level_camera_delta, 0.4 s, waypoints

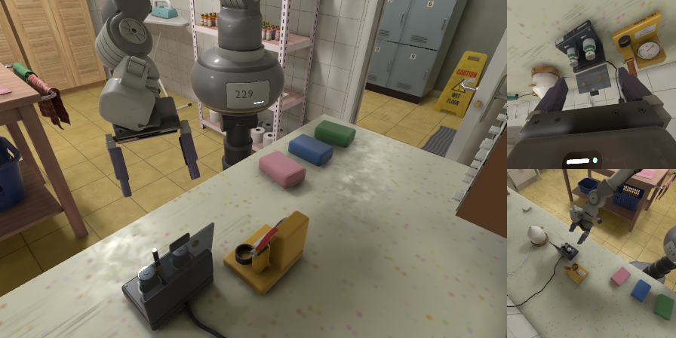R -136 295 374, 29 77 -57, 89 0 45, 94. Camera 462, 2 58 81, 100 -3 0

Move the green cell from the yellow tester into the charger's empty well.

done
